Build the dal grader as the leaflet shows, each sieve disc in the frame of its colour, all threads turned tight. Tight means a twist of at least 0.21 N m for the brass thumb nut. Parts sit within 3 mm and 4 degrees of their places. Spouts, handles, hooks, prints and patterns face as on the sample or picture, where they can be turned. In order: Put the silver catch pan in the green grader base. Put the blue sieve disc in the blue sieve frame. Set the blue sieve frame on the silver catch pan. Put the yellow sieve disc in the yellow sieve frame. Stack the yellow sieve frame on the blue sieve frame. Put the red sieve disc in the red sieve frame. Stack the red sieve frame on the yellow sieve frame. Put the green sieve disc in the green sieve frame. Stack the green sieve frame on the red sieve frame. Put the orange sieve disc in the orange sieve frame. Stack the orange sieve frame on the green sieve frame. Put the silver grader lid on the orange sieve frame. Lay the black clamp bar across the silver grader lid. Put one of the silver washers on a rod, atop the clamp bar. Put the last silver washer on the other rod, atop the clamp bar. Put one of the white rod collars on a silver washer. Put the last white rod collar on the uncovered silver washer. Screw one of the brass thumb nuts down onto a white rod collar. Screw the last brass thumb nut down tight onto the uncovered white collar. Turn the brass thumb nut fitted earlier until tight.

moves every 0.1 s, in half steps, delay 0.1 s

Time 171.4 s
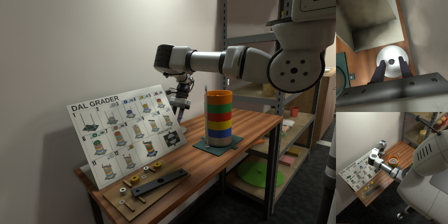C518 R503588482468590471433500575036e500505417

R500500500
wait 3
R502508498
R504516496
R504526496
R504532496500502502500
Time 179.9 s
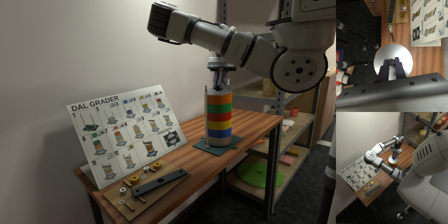C518 R549539441472588462419500559017e500477402

R502496502496500504500
R502496502496500504500
R500496500496500504500
R498494498494500504500
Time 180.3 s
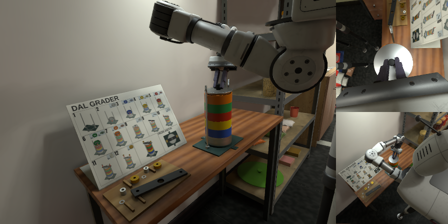C518 R549539442469586460419499559017e502476404

R498494498
R500494496496500502500e506490502
R498494494496500502500
hold
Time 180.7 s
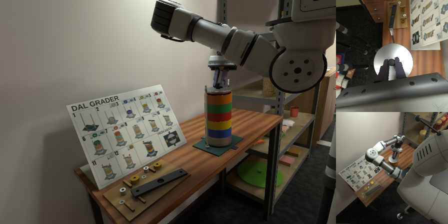C518 R549537441468584457419500559017e503475405

hold
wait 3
R500502498
R500506498
R500508500
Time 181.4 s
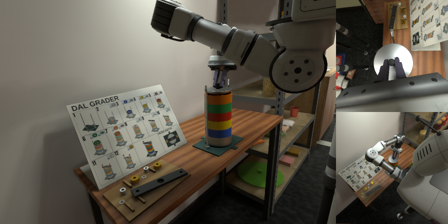C518 R549538440468584457419500559017e503475404

R500510500
R500510500
R500510500
R500508500
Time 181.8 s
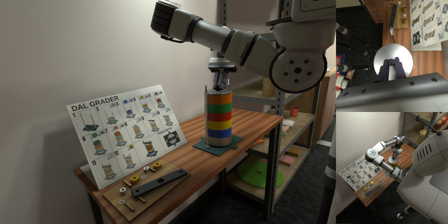C518 R549540440468584457419500559017e502476405

hold
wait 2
R500502500500500500531
hold
hold
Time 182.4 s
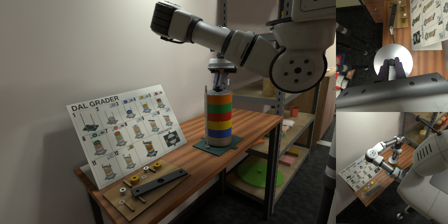C518 R549541440468584457419500559017e502476405

hold
hold
hold
hold
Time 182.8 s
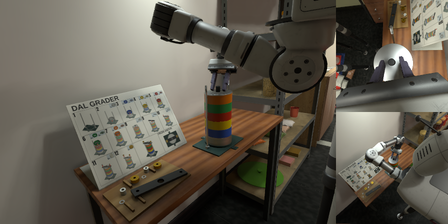C518 R549541440468584457419500559048e502476405

hold
R500492500
R500482500
R498466498
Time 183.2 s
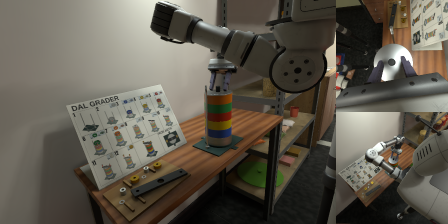C518 R549540440468584457419500559048e502476405

R496450494502500500500e505472478
R478460477506504498500
R453492453510510493500
R434520436511512489500
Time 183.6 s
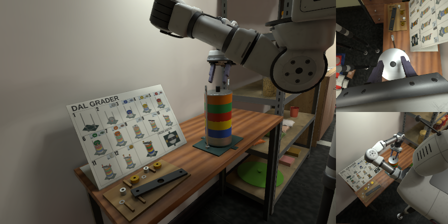C518 R545532437468586460421499561048e499473394

R429532430513512487500e445540371
R431534430513512487500e455546363
R431534430513512489500e474534353
R431534430511512489500e494524348
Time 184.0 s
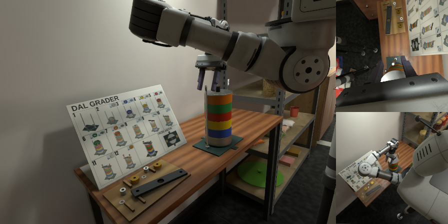C518 R530539422474592472427500568048e489482364

R431534430511512487500e514520343
R431534430511512487500e526528342
R431536430511512487500e536542349
R433538430511512487500e553534358
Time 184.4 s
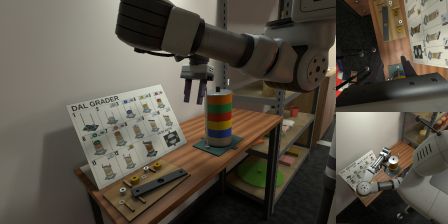C518 R515546407480597483433500575048e494489330

R435540430511512487500e562540372
R437544432509512487500e559556390
R438550434509512487500e558568406
R442558438509512489500e557568422
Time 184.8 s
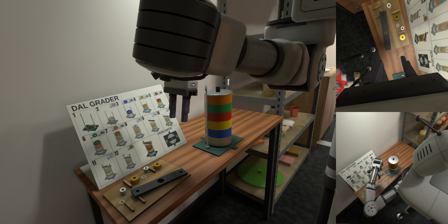C518 R502555393490599492440500580048e507500305

R446568443507510489500e550560439
R453578451505508490500
R461586458503508492500
R472586468504506494500
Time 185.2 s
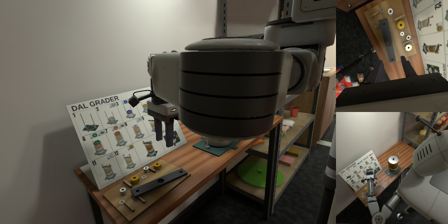C518 R490571382498600498446500584048e516514294

R483578481
R491564491
R498544496500500500500
R500524498
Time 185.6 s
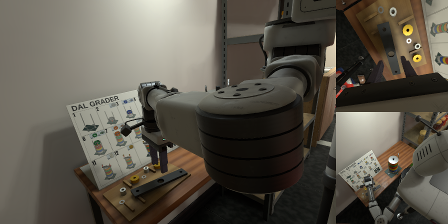C518 R487587378500600500448500585048e518522293

hold
hold
hold
R500500500
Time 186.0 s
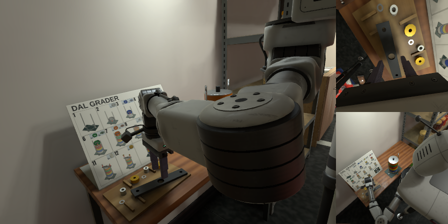C518 R487588378500600500448500585048e518522293

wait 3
R500508500
R500518498500498500500
R500530498e502508498
R500534498
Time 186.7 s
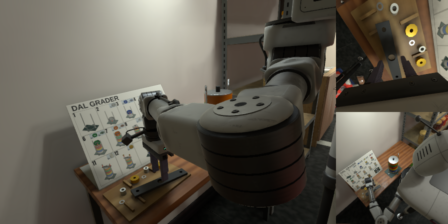C518 R487592378500600500447500585048e518524293

R500530500
R500522500
R500512500
R500504500
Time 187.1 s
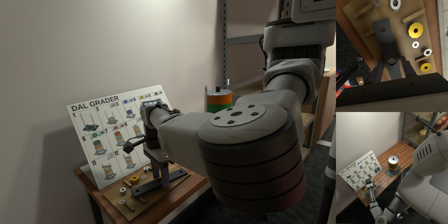C518 R487597378500600500447500585048e518526293

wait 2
R500500500500500500460
R500500498500500500460
R500500498500500500460
R500500500
R500500502500500500460
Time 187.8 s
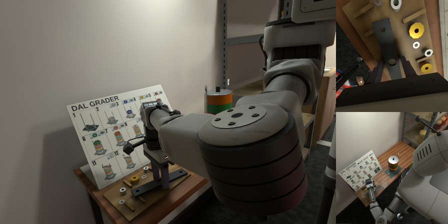C518 R487597378500600500447500585036e518526293

R500500500500500500490
R500500500500500500490
R500500500500500500490
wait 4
R498488500
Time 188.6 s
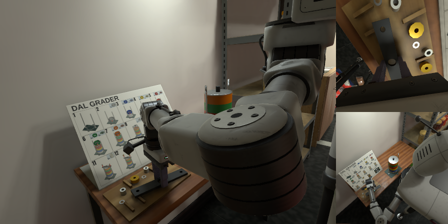C518 R487597378500600500447500585033e518526293

R500472500
R502450502
R502432506
R507416518500498500500
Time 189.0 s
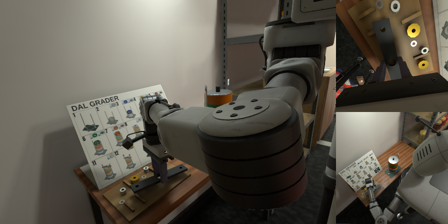C518 R487589378500600500447500585033e518521293

R514406529e479452513
R521408543500498498500
R528414556502496498500
R532422566e455456545
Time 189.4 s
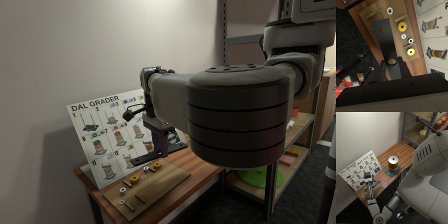C518 R491570385500600500445500584033e512512298

R537430572502496498500
R539438578502496498500
R539444582502496498500
R540448584502496498500e451456581
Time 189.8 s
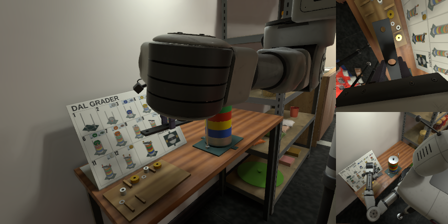C518 R499555401501600501443500582033e500503312

R544450585502494498500e455454585
R546452585e460460589
R548454585502496498500e468458590
R550454583502494498500e476456590
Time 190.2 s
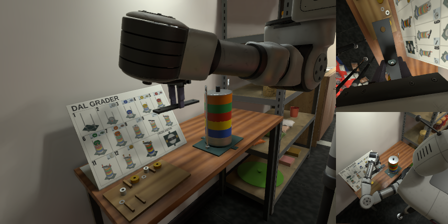C518 R508544419502600501440500580033e492493332

R553454579502494500500e482458591
R559452574502496500500e490456589
R567452570502496498500e496458584
R576454557504496498500
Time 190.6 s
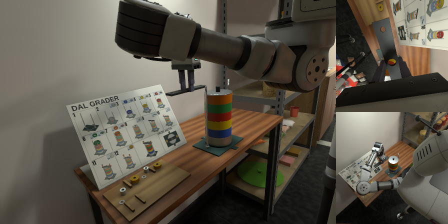C518 R521534435503600502437500578033e489484352

R585456543502496498500e497488578
R594462520502496498500e500492566
R594474502502496498500e507482550
R578496493e501498540
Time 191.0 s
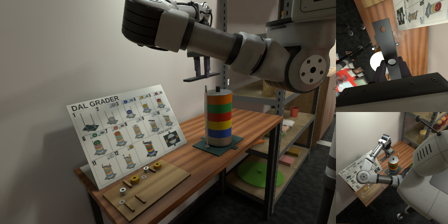C518 R540525443504600504435499576033e490479366

R556516492500498498500e493522539
R528528498e492526525
R508526499
R502516498
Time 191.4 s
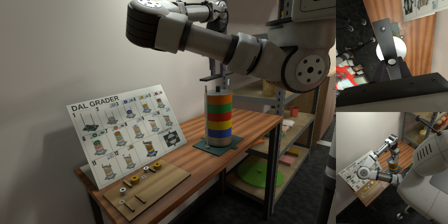C518 R550529442504600504433500575033e489483371

hold
hold
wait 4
R498502500
R496504498
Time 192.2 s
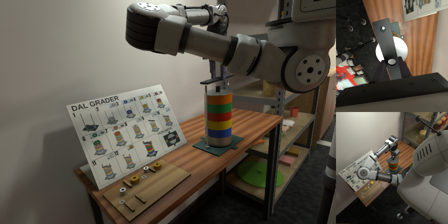C518 R550530441504600504434500575033e488484371

R498508498
R500510498
R500512498
R500512498
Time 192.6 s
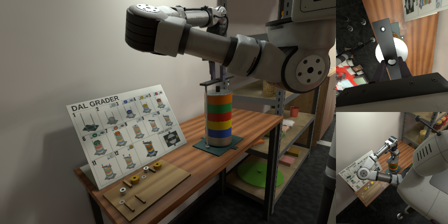C518 R549532441504600504434500575033e488485370

R500512500
R498510500
R498510500
R500510500
